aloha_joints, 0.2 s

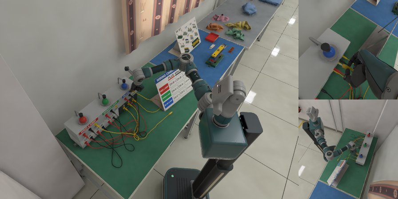R joints 106 74 -113 99 -105 85 -28, 522 -429 214, 42 23 -88, -42 -80 -42, 1, tips 18 35 107, 19 56 108, 6 45 62, -10 43 56, -22 41 51. Torso joints 746. Base. Camera 396 524 1249, 0 -65 -76, -100 -5 5
[1.856, 1.284, -1.975, 1.720, -1.832, 1.482, -0.492, 0.01, 0.018, 0.035, 0.107, 0.019, 0.056, 0.108, 0.006, 0.045, 0.062, -0.010, 0.043, 0.056, -0.022, 0.041, 0.051, 0.746, 0.000, 0.000, 0.000]

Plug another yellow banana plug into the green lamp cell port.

[1.856, 1.286, -1.975, 1.719, -1.832, 1.481, -0.495, 0.00, 0.019, 0.040, 0.104, 0.019, 0.051, 0.105, 0.006, 0.046, 0.062, -0.010, 0.043, 0.055, -0.021, 0.041, 0.051, 0.746, 0.019, 0.052, 0.000]
